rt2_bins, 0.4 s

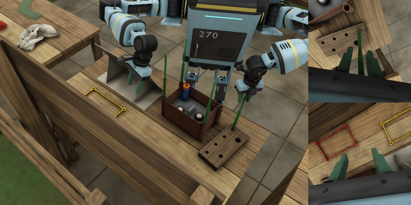R 495 -351 394, 21 -23 -95, -71 -70 1, 53. L 387 145 281, 0 2 -100, -35 94 2, 30. Base. Camera 1245 -132 1195, -64 -11 -76, -17 99 0

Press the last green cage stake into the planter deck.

0 128 128 128 128 128 128 133 129 130 128 128 128 128 255 128 128 128
